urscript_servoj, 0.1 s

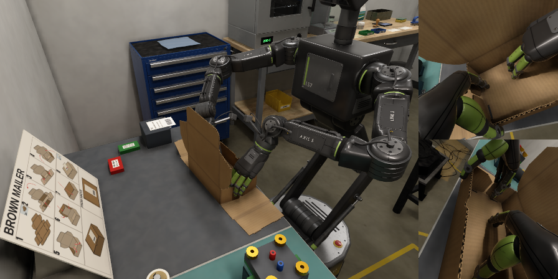R joints 78 30 -95 80 100 -40 -30, 532 -32 13, 3 5 -100, 32 95 6, 96, tips 15 -17 119, 24 106 124, 6 107 125, -10 40 66, -21 39 59. L joints 74 38 -85 108 49 -76 85, 490 96 46, -12 -18 -98, -98 -14 15, 82, tips 14 -2 125, 21 -95 127, 7 -103 125, -15 -110 120, -28 -103 103. Torso joints 422. Base. Camera 912 670 687, -38 -74 -56, -88 47 -3
servoj([1.3575, 0.5184, -1.6602, 1.4046, 1.7407, -0.6987, -0.5176]) # right
rq_move(0) # right
set_thumb([0.015, -0.017, 0.119]) # right
set_index([0.024, 0.106, 0.124]) # right
set_middle([0.006, 0.107, 0.125]) # right
set_ring([-0.010, 0.040, 0.066]) # right
set_little([-0.021, 0.039, 0.059]) # right
servoj([1.2857, 0.6652, -1.4851, 1.8893, 0.8632, -1.3278, 1.4795]) # left
rq_move(37) # left
set_thumb([0.014, -0.002, 0.125]) # left
set_index([0.021, -0.095, 0.127]) # left
set_middle([0.007, -0.103, 0.125]) # left
set_ring([-0.015, -0.110, 0.120]) # left
set_little([-0.028, -0.103, 0.103]) # left
set_torso([0.422])
set_base([0.000, 0.000, 0.0000])

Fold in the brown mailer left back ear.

servoj([1.3530, 0.4965, -1.6802, 1.3685, 1.7345, -0.7238, -0.5113]) # right
rq_move(5) # right
set_thumb([0.014, -0.015, 0.120]) # right
set_index([0.023, 0.106, 0.124]) # right
set_middle([0.004, 0.097, 0.127]) # right
set_ring([-0.010, 0.040, 0.067]) # right
servoj([1.2923, 0.6126, -1.5003, 1.8014, 0.9278, -1.3650, 1.4246]) # left
rq_move(106) # left
set_thumb([0.016, -0.023, 0.127]) # left
set_index([0.021, -0.086, 0.128]) # left
set_middle([0.004, -0.094, 0.126]) # left
set_ring([-0.013, -0.098, 0.122]) # left
set_little([-0.028, -0.099, 0.105]) # left
